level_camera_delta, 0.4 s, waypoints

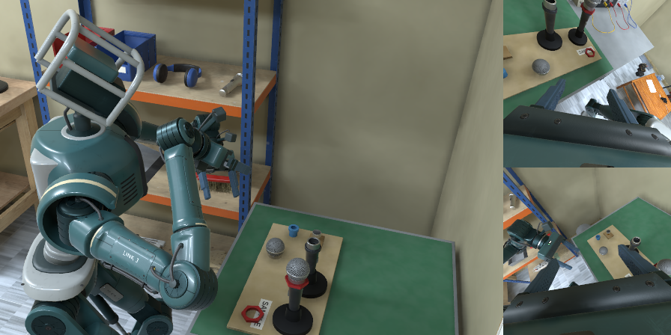R -40 637 1081, 46 62 63, 78 5 -62, 110. L -55 820 1210, 24 64 -73, -86 -21 -47, 78. Base. Camera 1016, 2 52 85, 100 -3 0

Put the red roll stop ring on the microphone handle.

R500500500500500500500 L547568370504500487500 B500500500
